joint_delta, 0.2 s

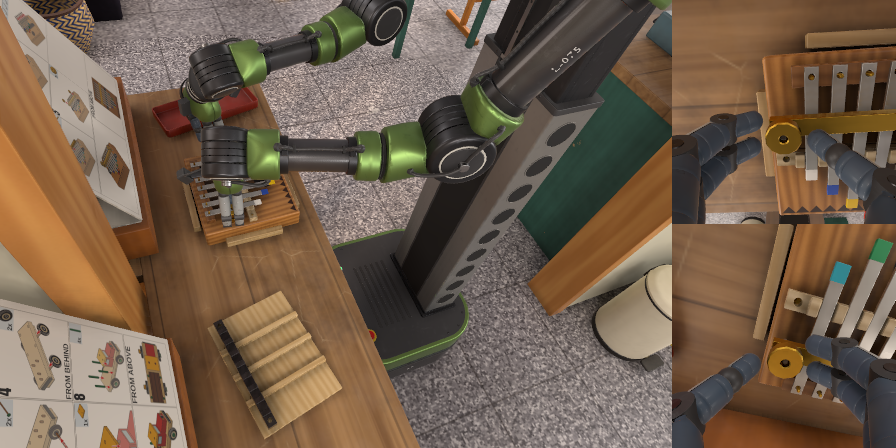R joints -14 9 82 -39 -86 -97, 537 -180 87, 0 1 -100, -36 93 1, 35, tips 0 -27 145, 12 25 147, -12 25 146. L joints -17 16 73 39 -83 96, 532 8 87, 1 1 -100, -15 -99 -1, 35, tips 0 27 145, 12 -25 146, -12 -25 147. Torso joints 814. Base. Camera 618 556 808, -30 -51 -81, -92 36 12

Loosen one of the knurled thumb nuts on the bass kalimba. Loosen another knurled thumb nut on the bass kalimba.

R504559420516323752501t500500500i500500500m500500500 L496571396479330243500t500500500i500499500m500500500 B500500500
